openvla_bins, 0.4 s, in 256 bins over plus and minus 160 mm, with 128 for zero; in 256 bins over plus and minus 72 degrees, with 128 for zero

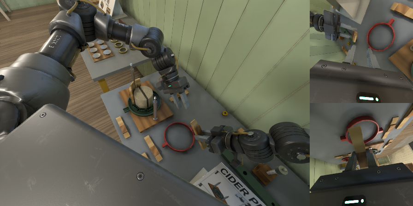R 197 139 567, -49 6 87, -76 47 -46, 27. L 120 12 565, 42 86 28, -59 2 81, 34. Base. Camera 684, 0 -57 -82

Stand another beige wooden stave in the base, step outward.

128 128 128 128 128 128 0 137 137 121 126 133 129 78 128 128 128
